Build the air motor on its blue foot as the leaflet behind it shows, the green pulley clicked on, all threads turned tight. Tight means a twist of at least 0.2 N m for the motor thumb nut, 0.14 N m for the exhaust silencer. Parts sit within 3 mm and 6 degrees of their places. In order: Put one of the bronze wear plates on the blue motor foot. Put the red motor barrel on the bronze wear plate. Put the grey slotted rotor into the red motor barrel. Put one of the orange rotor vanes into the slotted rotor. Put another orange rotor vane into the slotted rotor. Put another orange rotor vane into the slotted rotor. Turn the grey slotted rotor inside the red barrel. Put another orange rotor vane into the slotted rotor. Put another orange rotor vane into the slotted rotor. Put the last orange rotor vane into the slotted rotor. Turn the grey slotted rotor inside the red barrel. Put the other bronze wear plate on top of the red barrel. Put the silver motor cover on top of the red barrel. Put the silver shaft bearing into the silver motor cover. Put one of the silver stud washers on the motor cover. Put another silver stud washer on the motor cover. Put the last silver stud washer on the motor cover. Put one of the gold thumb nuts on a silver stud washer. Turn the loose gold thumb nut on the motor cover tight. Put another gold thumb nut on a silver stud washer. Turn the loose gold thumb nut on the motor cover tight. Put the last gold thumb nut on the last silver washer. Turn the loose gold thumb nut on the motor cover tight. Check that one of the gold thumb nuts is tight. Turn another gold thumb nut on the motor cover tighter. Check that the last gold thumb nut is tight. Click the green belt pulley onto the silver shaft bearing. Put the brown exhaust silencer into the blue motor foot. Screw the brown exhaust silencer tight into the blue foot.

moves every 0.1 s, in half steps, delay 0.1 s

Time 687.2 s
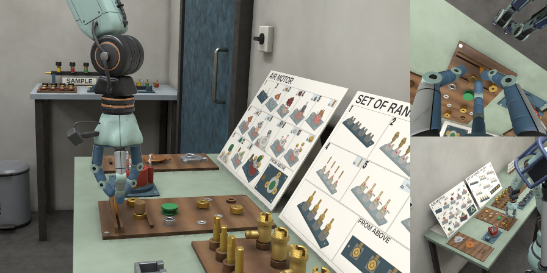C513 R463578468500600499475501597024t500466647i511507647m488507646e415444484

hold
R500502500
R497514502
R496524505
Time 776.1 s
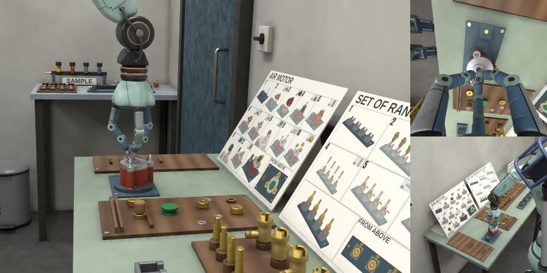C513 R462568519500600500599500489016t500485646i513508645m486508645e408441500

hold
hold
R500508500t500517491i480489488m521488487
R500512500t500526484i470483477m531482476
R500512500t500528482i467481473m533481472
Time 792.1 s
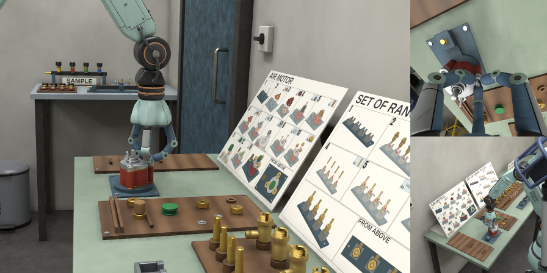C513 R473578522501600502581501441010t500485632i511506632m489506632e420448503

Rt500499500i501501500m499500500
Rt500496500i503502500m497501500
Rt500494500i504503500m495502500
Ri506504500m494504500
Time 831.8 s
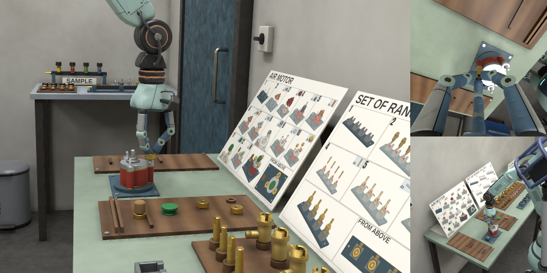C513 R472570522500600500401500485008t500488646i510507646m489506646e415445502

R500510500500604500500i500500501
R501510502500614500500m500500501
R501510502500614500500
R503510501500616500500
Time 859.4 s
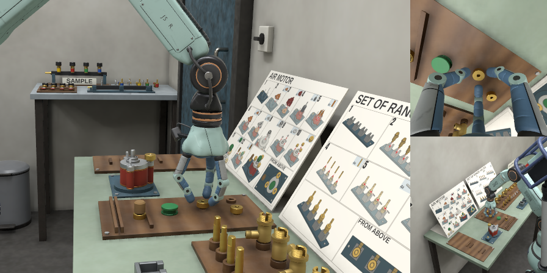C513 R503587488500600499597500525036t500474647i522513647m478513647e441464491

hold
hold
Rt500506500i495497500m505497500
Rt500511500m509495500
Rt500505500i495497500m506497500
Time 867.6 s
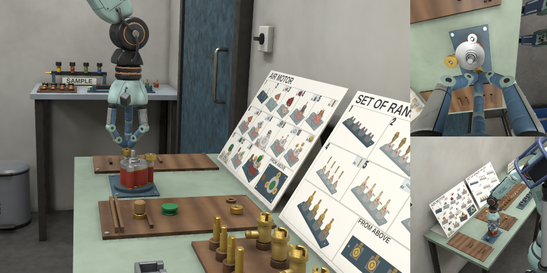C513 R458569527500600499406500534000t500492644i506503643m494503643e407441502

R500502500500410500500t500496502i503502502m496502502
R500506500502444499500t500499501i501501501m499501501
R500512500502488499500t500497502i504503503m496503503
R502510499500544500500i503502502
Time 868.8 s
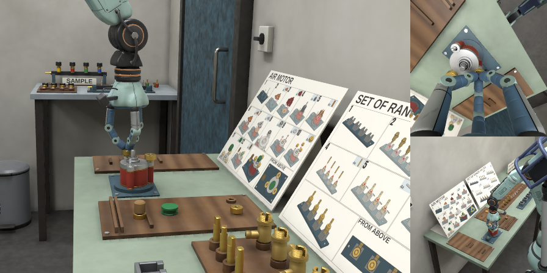C513 R458570527501600500456501590004t500490646i509505646m491505646e407441503

R500510500498614501500m494503503
R500510500500614500500t500493503m494504503
R498510501500614500500i505505503
R500510500500616500500t500493503m493504503
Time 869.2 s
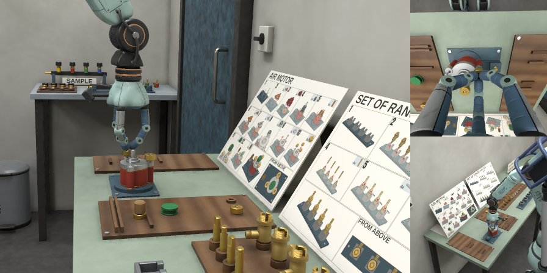C513 R458570527500600499538501592005t500490646i510505646m491505646e408442503

R500510500500614500500t500493503
R500510500500614500500t500493503
R500512500500616500500t500493503i505506503
R500512500500616500500m494505503
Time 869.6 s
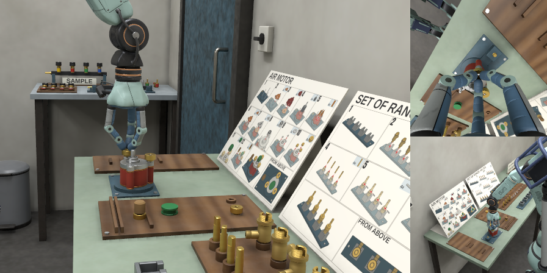C513 R458570527500600499594500533007t500489646i510505646m490505646e408442503

R498512501500614500500t500493503
R500512500500614500500t500492503
R500512500500616500500
R500512500500614500500t500502499
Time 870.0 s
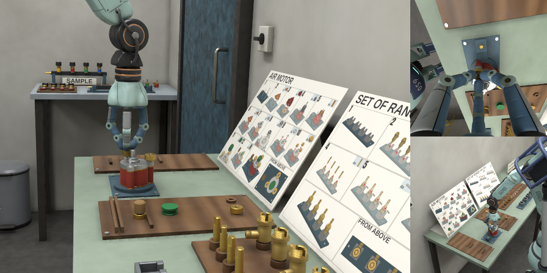C513 R458570527500600500587500451011t500484648i510506646m489506646e408442503

R500512500500614500500t500506498i506505504
R500512500500616500500
R500512500500614500500m495504504
R500512500500614500500
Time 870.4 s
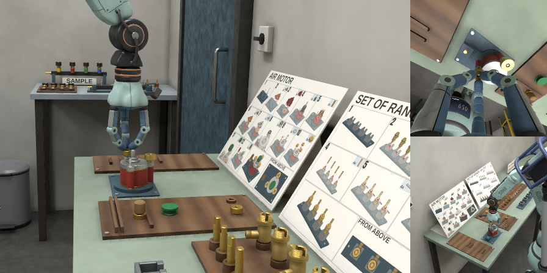C513 R458570527500600500521500402009t500487647i510506646m489506646e408442503

R502512499500616500500
R502512499500614500500
R502512499500606500500
R499512498500568500500i507505503
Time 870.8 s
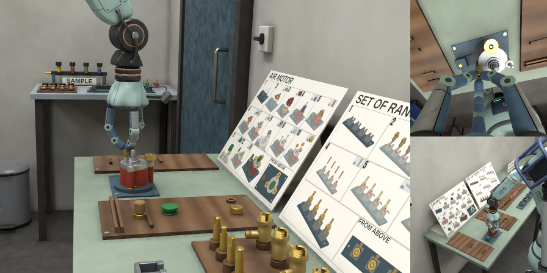C513 R458570527500600500441500419009t500488647i510506647m489507647e408442503

R499512498500526500500m495503503
hold
hold
R501506497i507504503
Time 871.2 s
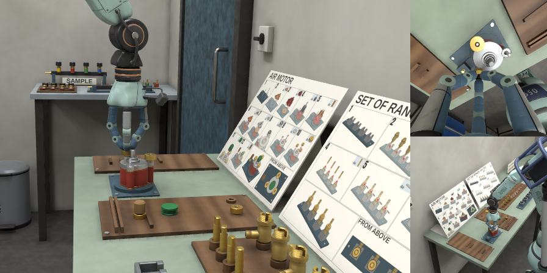C513 R458570527500600500420500440009t500488647i510506647m490507647e408442503

R501500497500494500500
R500498500500454500500
R498500501500412500500i499499500m496503502
R500500500499392498500i495497498m501500500
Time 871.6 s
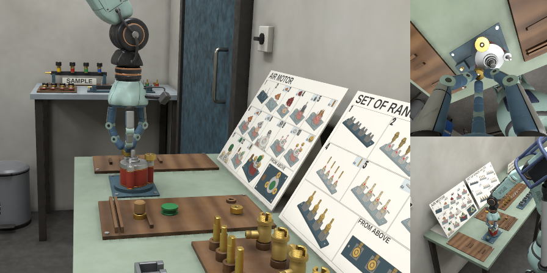C513 R458569527500600500436500423016t500488647i516510649m486509649e407441502

R500500500500390500500m504497498
R500500500500390500500i496497498
R502500499500388500500m503498498
R500500500500388500500i499499499
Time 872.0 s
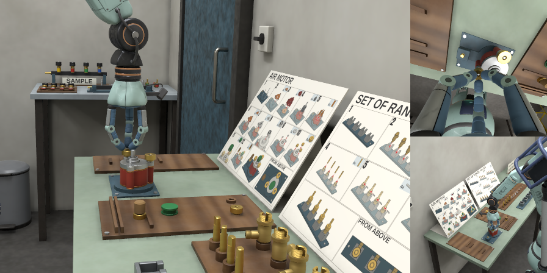C513 R458569527500600500514500401010t500488647i511507647m488507648e407441502

R500500500500388500500
R500500500500388500500
R500500500501390502500
R500502500501386502500
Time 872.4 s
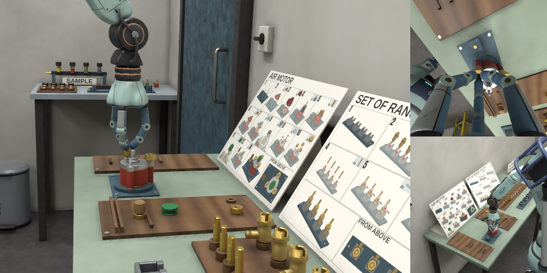C513 R458569527500600500584500446008t500488647i510506646m490506647e407441502

R500502500500390500500
R500500500500390500500
R500500500500388500500
R500500500500388500500
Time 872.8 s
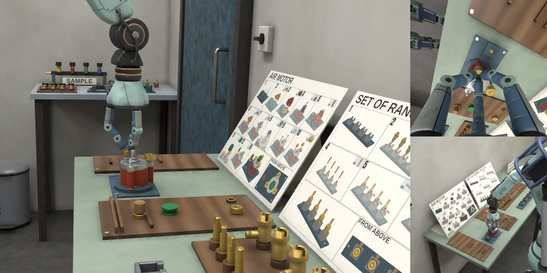C513 R458569527500600500596500527008t500488647i510506646m490506647e407441502

R500500500500390500500
R500500500500388500500
R500500500500386500500
R500500500500388500500
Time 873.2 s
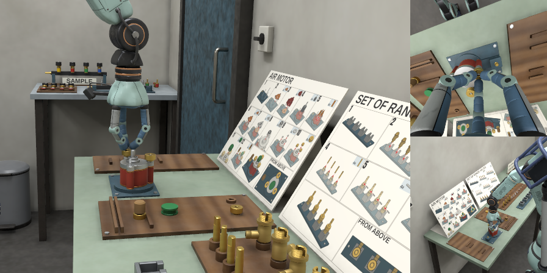C513 R458569527500600500544500590008t500488647i510506646m490506647e407441502

R500500500500390500500
R500500500500386500500
R500500500500386500500
R500500500500388500500
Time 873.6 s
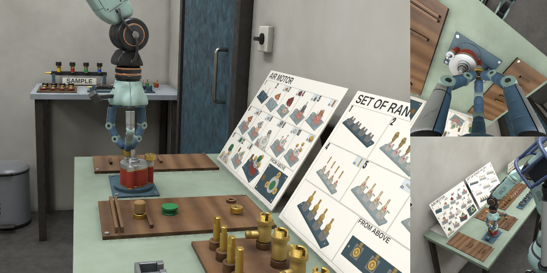C513 R458569527500600500462500593008t500488647i510506646m490506647e407441502

R500500500500388500500
R500500500500388500500
R500500500500388500500
R500500500500388500500
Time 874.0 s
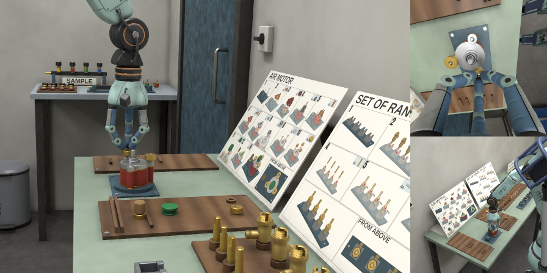C513 R458569527500600500406500534008t500488647i510506646m490506647e407441502

R500502500500394500500
R500508500500434500500
R500512500500486500500
R499510498500544500500
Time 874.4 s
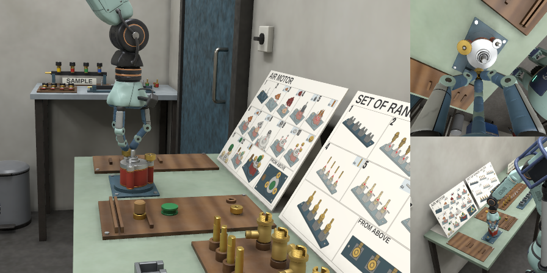C513 R458570527500600500403500474008t500488647i511506646m490506646e408442503

R499510498500590500500
R500510500499610498500
R502510499499612498500
R502510499500614500500i500502501m499501501
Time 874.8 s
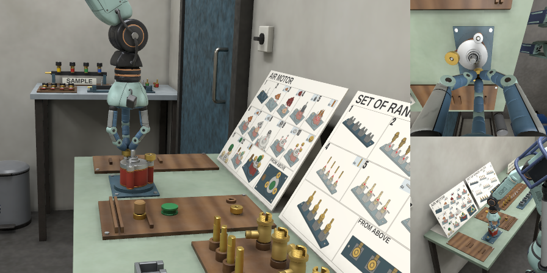C513 R458570527500600500407501537008t500488647i511505646m490506646e408442503

R500510500500614500500
R500510500498616501500i499503501m498500501
R500510500498616501500i499503502
R502510499500616500500m498500502
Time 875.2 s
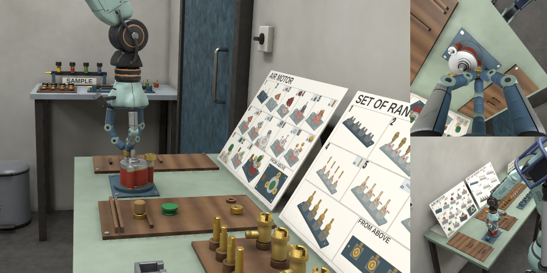C513 R458570527500600499466501594007t500488647i511504646m490506646e408442503

R502510499500614500500i500504502
R502510499500616500500
R502512499500614500500i500505502
R500512500500616500500m497501502
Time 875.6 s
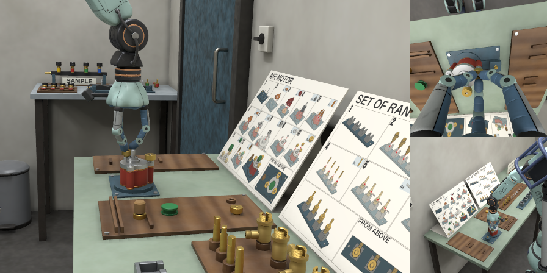C513 R458570527500600500548500588007t500488647i510504646m491506646e408442503

R500512500498614501500
R502512499499614503500i500506502
R501512497500614500500
R499512498500616500500i501507502
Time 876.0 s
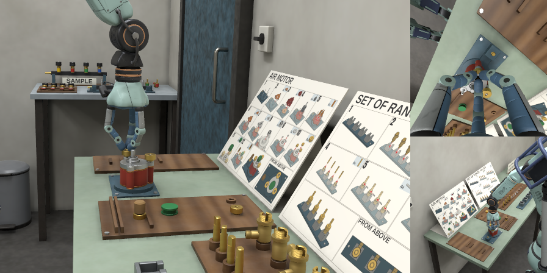C513 R458570527500600500597500522007t500488647i510504646m490505646e408442503

R499512498501614502500m497502502
R500512500501614502500i501507502
R500512500498614501500
R500512500498616501500i501508502
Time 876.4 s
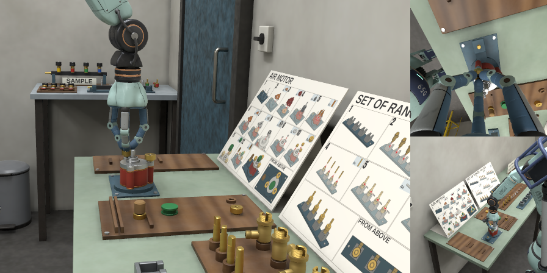C513 R458570527500600500581500442007t500488647i510505646m490506646e408442502

R500512500500614500500m496502502
R499512498500614500500
R499512498501616502500i503506502
R499512498501612502500
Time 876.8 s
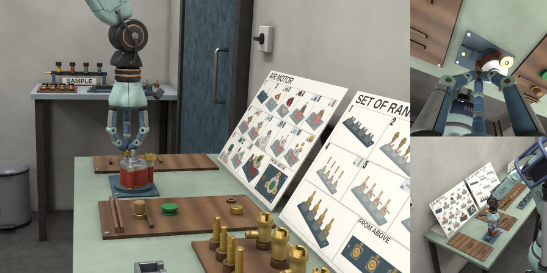C513 R458570527500600500511500401008t500488647i509507646m490506646e408442503

R499512498500616500500i503505502
R500512500500616500500
R500512500500608500500i504505502
R500512500500566500500
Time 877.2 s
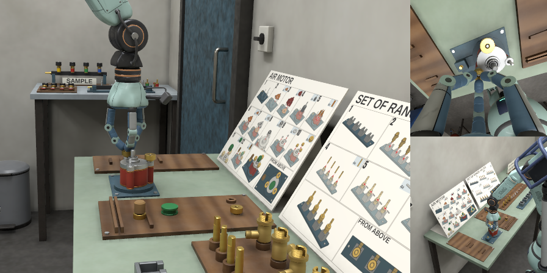C513 R458570527500600500433500426008t500488647i509507646m490507646e408442503

R500512500500526500500
Ri504504503
Ri504503503m496500503
R499510498m495500503
R499504498
R500498500500494500500i505503503
